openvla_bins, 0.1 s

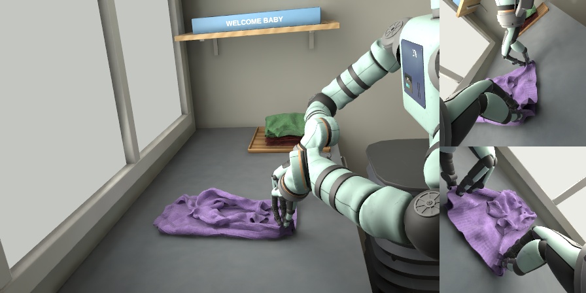R 175 139 1050, 8 94 32, -99 4 13, 0, tips 12 27 104, 17 37 104, 6 38 105. L 149 172 908, 6 92 38, 43 32 -84, 0, tips 12 -30 105, 17 -42 105, 4 -41 107. Base. Camera 1290, -9 -94 -32

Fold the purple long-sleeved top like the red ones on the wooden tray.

132 128 127 128 128 128 0 128 128 128 128 128 128 128 128 128 134 128 129 126 126 126 0 128 128 128 128 128 128 128 128 128 128 128 128
